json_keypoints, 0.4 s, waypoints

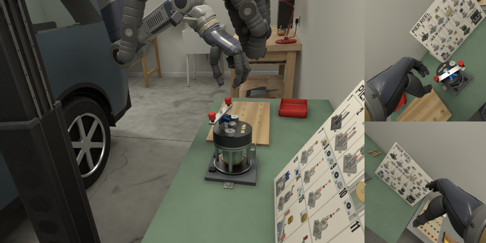R 369 -393 1248, 0 0 -100, 100 0 0, 96, tips 15 -12 123, 21 106 124, 4 106 125, -13 107 122, -28 104 102. L 438 38 1082, 2 -1 -100, -87 50 -2, 28, tips 15 -25 124, 24 -68 125, 6 -68 125, -10 -40 66, -21 -39 59. Base. Camera 389 -649 1288, -11 90 -42, 99 8 -8
{"right": {"points": [369.5, -393.2, 1367.6, 311.1, -393.0, 1247.8, 427.1, -393.0, 1247.4], "thumb": [14.9, -12.0, 123.1], "index": [21.1, 105.6, 124.2], "middle": [3.9, 106.3, 125.3], "ring": [-12.6, 106.7, 121.6], "little": [-28.2, 104.3, 102.2]}, "left": {"points": [435.1, 39.1, 1201.7, 416.8, 50.2, 1081.2, 458.8, 26.2, 1082.3], "thumb": [14.8, -25.0, 123.9], "index": [23.9, -68.2, 125.5], "middle": [6.5, -68.5, 125.2], "ring": [-9.6, -39.8, 65.9], "little": [-21.4, -39.4, 59.2]}, "base": [0.0, 0.0, 0.000]}

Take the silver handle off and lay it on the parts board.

{"right": {"points": [369.0, -393.4, 1367.8, 310.6, -393.1, 1248.0, 426.5, -393.1, 1247.6]}, "left": {"points": [434.8, 23.8, 1178.6, 417.2, 33.8, 1058.0, 459.2, 11.1, 1059.4], "thumb": [15.2, -25.5, 123.9], "index": [23.8, -67.5, 125.4], "ring": [-9.7, -39.7, 66.2], "little": [-20.7, -39.5, 59.4]}, "base": [0.1, 0.0, 0.000]}
